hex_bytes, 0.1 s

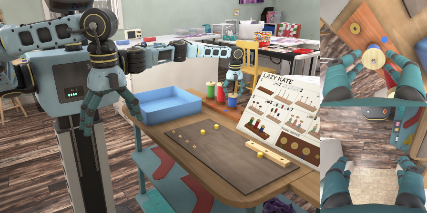R -128 254 557, 0 100 0, 85 0 53, 112, tips 19 -66 131, 19 66 131, -19 66 131, -19 -66 131. L 375 472 1315, 0 100 0, -98 0 19, 52, tips 18 34 131, 19 -34 131, -19 -34 131, -19 34 131. Base. Camera 1408, -2 37 93, 100 5 0

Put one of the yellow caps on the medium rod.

80080080080080080000080080080080080080080080080080080080083180F7888067F48009068007D37FF80082D8008008317FF8007CD800800800800
